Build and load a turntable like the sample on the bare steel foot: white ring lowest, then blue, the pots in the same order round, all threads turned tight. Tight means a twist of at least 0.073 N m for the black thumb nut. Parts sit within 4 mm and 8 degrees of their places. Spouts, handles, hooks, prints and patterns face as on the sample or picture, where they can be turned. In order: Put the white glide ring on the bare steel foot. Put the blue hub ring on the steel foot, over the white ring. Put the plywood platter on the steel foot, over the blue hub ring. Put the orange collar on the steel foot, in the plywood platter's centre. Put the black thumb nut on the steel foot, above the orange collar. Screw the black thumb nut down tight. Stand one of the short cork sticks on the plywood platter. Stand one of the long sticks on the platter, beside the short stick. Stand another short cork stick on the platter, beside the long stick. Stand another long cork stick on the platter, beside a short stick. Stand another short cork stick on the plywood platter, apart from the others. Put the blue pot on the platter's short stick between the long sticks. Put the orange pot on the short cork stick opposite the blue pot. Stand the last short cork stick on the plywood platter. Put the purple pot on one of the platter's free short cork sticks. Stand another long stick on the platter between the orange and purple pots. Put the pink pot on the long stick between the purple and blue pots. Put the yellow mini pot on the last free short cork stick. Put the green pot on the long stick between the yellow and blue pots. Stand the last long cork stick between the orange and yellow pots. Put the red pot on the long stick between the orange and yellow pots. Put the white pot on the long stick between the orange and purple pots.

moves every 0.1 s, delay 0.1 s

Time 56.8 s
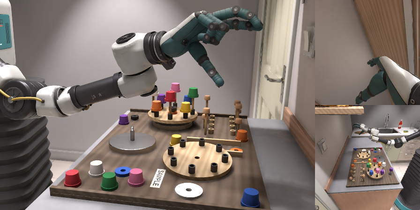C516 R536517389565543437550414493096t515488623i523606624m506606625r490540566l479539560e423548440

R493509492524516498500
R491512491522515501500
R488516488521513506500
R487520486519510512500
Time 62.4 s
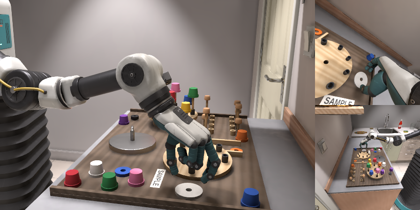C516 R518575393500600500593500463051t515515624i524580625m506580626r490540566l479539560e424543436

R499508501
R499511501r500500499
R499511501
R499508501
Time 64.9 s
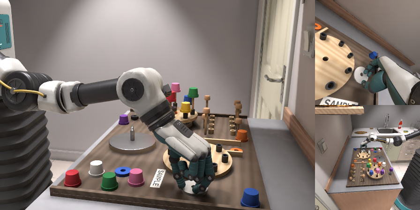C516 R518582393501600500593499463016t515530625i523562625m506559625r490540566l479539560e424544437

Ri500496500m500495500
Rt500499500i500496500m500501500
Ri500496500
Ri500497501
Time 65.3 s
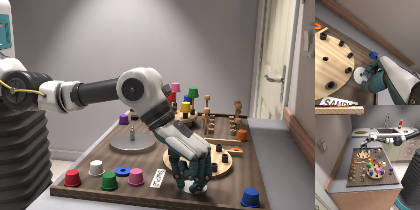C516 R518582393501600500593499463013t515528625i523556625m506556625r490540566l479539560e424544437

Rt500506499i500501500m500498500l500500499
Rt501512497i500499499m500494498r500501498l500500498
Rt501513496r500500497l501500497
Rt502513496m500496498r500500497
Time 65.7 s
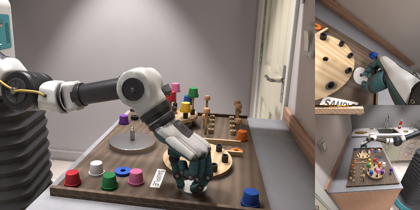C516 R518582393501600500593499463011t514529625i523556625m506554624r490541565l478539559e424544437

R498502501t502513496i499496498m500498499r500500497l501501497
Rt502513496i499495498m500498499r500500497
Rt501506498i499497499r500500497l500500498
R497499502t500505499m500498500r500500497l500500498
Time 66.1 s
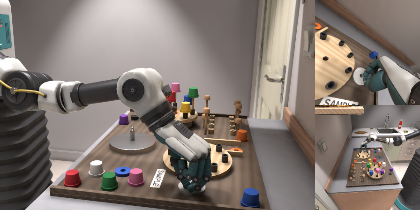C516 R518582393500600500593500463000t516541621i523552623m506551623r490540561l479540555e424544437

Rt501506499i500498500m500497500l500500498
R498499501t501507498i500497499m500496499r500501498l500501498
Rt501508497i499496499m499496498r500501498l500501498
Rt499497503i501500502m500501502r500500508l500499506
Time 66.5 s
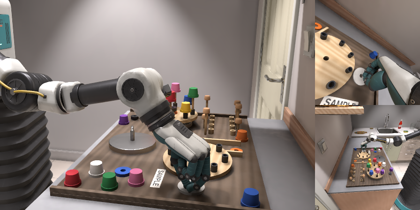C516 R518582393500600500593500463000t516542622i523551623m506550623r490541558l479540553e424544437

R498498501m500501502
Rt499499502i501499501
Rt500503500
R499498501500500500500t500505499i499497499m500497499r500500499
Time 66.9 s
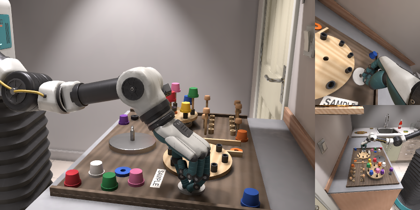C516 R518582393500600500593500463000t515540624i524551625m506551625r490540566l478539559e424544437

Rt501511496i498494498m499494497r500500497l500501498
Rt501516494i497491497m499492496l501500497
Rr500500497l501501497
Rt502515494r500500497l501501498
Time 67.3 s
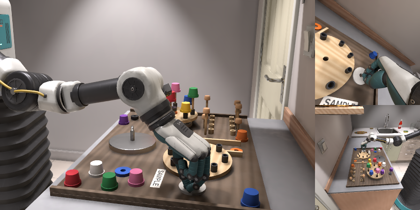C516 R518582393500600500593500463000t515543624i523550625m506549624r490540564l479539557e424544437

Rt502513495i499493497m500495497l500500498
R499496502t501502498i500503500m501505500r499500500l501500500
R499494502t500482501i502520502m501517501r500500502l500500502
R501493505500498500500t499469501i501530501m500528502r500499503l500500503
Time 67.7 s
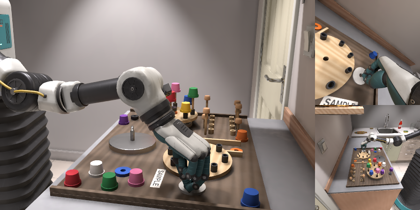C516 R518581393500600500593500463000t516543623i524552626m506551624r490540562l479540555e424544437

R502492507500497500500t499471501i500522500m500523501r500500502
R502493509500496500500i499515498m500517500r500500502l500500502
R502493509500496499500r500500502
R501494507l500499501
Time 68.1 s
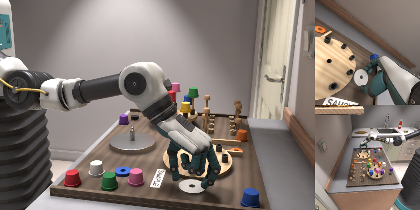C516 R520579396500600500595500467051t515513624i524579626m506579626r490540565l479540558e425543437

R500495504499499500500i500501500r500500501
Rl500499501
R499498502
hold
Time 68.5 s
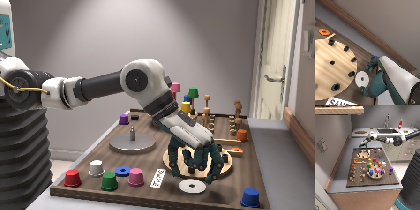C516 R520578397500600499595499469055t514512624i524581625m507581626r490540566l479539560e425543438

hold
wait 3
R499503501501499500500
R499508501
R499508501
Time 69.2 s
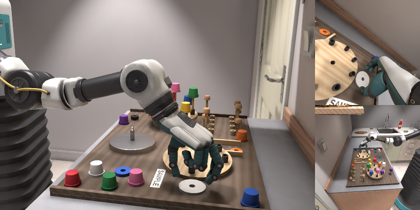C516 R520580397500600500595500470055t514512624i524581625m507581626r490540566l479539560e425543438

R499506502
R499503501
R499501501
hold
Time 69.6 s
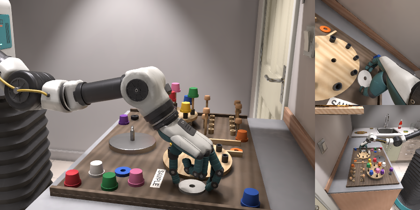C516 R520583397500600500595500470055t514512624i524581625m507581626r490540566l479539560e425543438

hold
hold
R498499501t501506500i500495500m500495500
hold
R499499501499501500500t500501500i500495500m500494500
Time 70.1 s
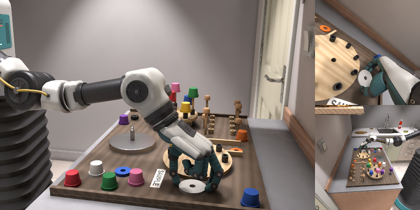C516 R520583397500600500595500470050t515514624i524578625m507579626r490540566l479539560e425543438

R499499502t500502500i500499500m500498499
Rt500508500i500498500m500497499r500501498l500501499
R498498501t501510500r500500497l501500497
Ri500497499
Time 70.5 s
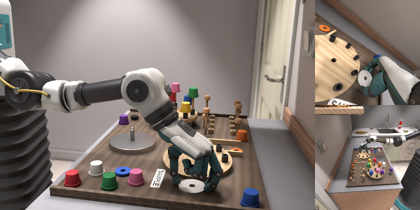C516 R520583397500600500595500469049t515515625i524578626m507579625r490540565l479539559e425544438

Rm500496499r500500497l501500497
R499498501t500507499
hold
R499497501i499497500r499501498l500501499
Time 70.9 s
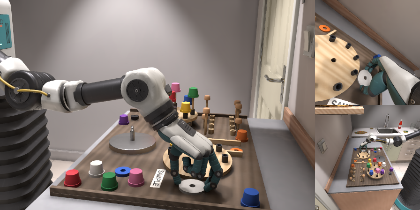C516 R520583397500600500595500469048t515515624i524577625m507579625r490540562l479539556e425543438

hold
hold
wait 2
R499497501
R499496501501499500500t500508499i500496500m500495499
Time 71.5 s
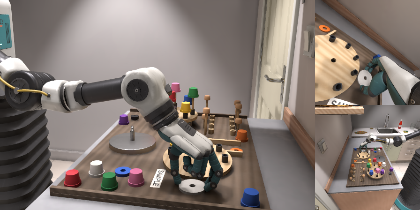C516 R520583397500600500595500469048t515515624i524577625m507579625r490541560l479540555e425543438

hold
R498497501500500500500t501506500i500496500m500496500
Rt501507499i500496499m500495499
Rt501509499i500495499l500500499
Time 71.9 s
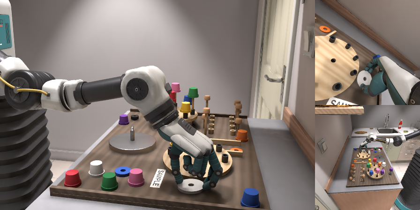C516 R520582397500600500595500469041t515519624i524575625m507576625r490541560l479540555e425543438

R499497502t500510498i499495499m499494499r500501498
R499496502t500511498i499495499l500501498
Rt501512498i499494500m500494499r500501498
R499496501t501513497i500493499m500493498r500501498l500501498
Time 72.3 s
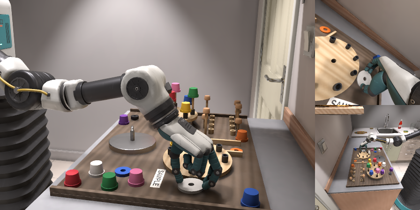C516 R520582397500600500595500469038t515521624i523572625m506575625r490542558l478541553e425543438

R499495501t501510498i500496499m500494498r500501498
R498494501t500507499i500497499m500496499r500501498l500500498
R498493501t500501500i500499500m500498500
R499493501t500502500i500498500m500497500
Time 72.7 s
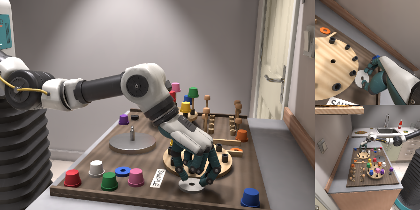C516 R520580397500600500595500469025t516529623i523569624m506569624r490543556l478541551e425543438

R499491501t499499502i500499501m500498501r500497510l501498509
R499493501i500499501m500498501
R499495501t499500501i500498501m500498501
Rt500504500i500496500m500496500
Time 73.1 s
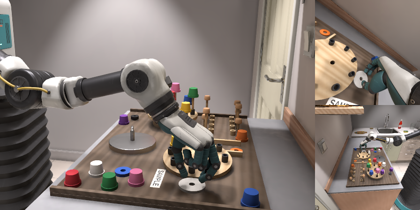C516 R520578397500600500595500469023t515528624i523567625m506566625r490540566l479539560e426542438

R499498501i500496500m500496500
Rt500504500i500495500m500496500
Rt500503500i500496500m500496500
Rt500503500i500495500m500496500
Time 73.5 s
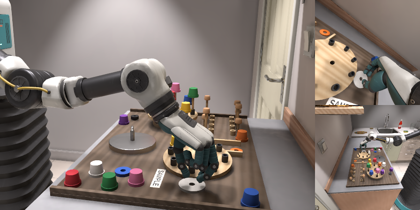C516 R520578397500600500595500469013t515533624i523561625m506562625r490540566l479539560e426542438

Rt500503500i500495500m500496500
Rt500503500i500495500m500496500
Rt500503500i500495500m500496500
Rt500504500i500495500m500496500
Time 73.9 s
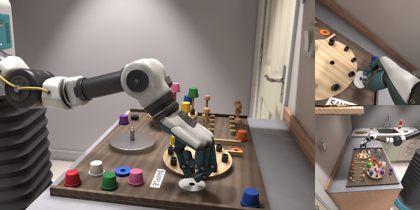C516 R520578397500600500595500469004t515537624i524555625m506557625r490540566l479539560e426542438

Rt500502500m500498500
R498498502t499486500i500517500m500515500
R498499503500498500500t499474500i500525500m500523500
R498500504500497499500t500476500m500524500
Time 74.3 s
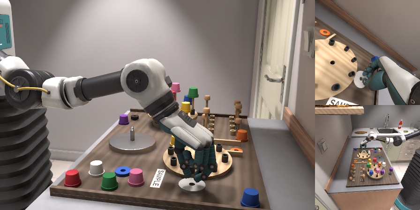C516 R520579398500600500596500471025t515527625i524566626m506567625r490540566l479539560e425543438

R499500504499497499500i500515499
R499500504499497499500
R498501505500497500500i500504500
R498502503500498500500
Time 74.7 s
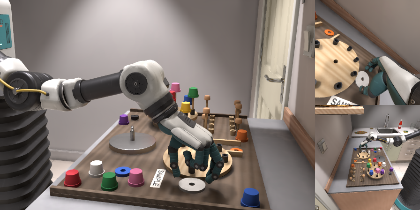C516 R520580399501600500597499475054t515512624i524581625m506581625r490540566l479539560e424544438

R499501502
R499502501
R499503501
R498504502
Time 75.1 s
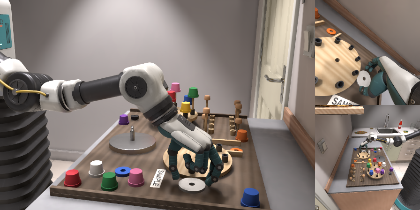C516 R520581399501600500597499476054t515512624i524582625m506581625r490540566l479539560e424544438

R498503502
R499501501
R499500501
hold
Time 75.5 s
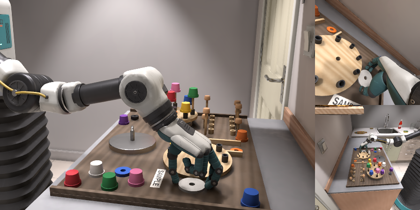C516 R520583399501600500597499476054t515512624i524582625m506581625r490540566l479539560e424545438

Rt500502500i500499500m500499500
Rt500506500i500495500m500495500
hold
Rt499500500i500495500m500501500
Rt500504500i500499500m500499500l500500499
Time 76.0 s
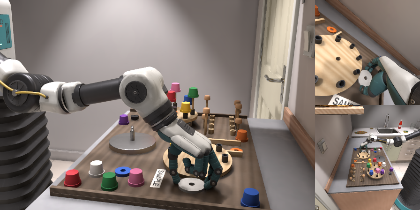C516 R520583399501600500597499476050t515514624i524578626m506580625r490540566l479539560e424545438

Rt500509499i500498499m500497499r500501498l500500498
Rt501509499r500500497l500500497
Ri499496499m500496499r500500497
R499498500i499496500r500500497l501500498
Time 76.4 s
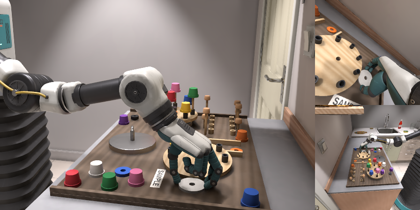C516 R520583399501600500597499476049t515516624i524578625m506580625r490540564l478539557e424545438

R498498499r500501498
R498498498
R498497499m500496500l500500499
R498497499
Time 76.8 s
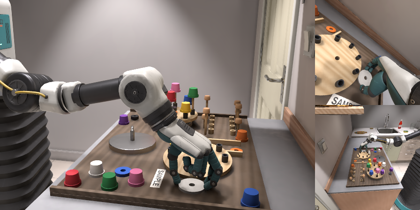C516 R520583398501600500597499476048t515516624i524578625m506579625r490541562l479540556e424544438

hold
R499497500
hold
R499497501
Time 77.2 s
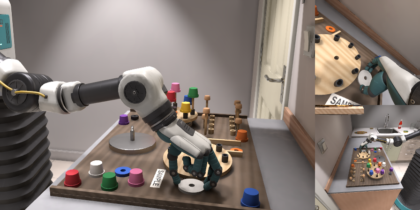C516 R520583398501600500597499476048t515516624i524578625m506579626r490541562l479540556e424544437

hold
hold
R499497501t500507500i500496500m500495499
Rt500507499
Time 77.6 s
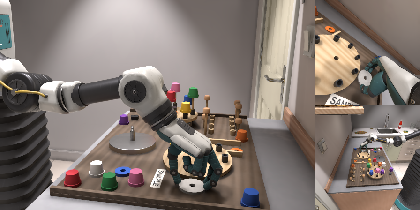C516 R520582398501600500597499476044t516518624i523575625m506578625r490541562l479540556e424544437

Rt500507499i500497500m500495499
Rt500508499r500500499l500501499
Rt500509499i500497500m500494499r500501498
Rt500507499i500498499l500501499
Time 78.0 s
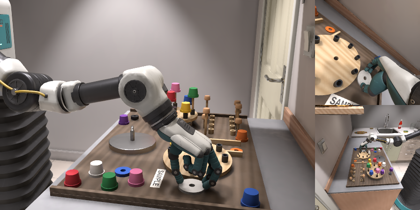C516 R520582398501600500597499476038t516521624i523573625m506576625r490541561l478540555e424544437

Rt500508499i500497499m500495499r500501498l500500499
Rt500509498m500494498l500500498
R498498502t501510498i500496499r500500498
Rt501512497i499495499m500493498l500501498
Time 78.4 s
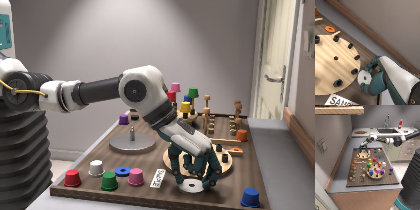C516 R520582398501600500597499476038t515522624i524573625m506576625r490542559l478541553e424544437

R499497501t501513497r500501498
Rm500492498
R499496501
R499494501
R499493501
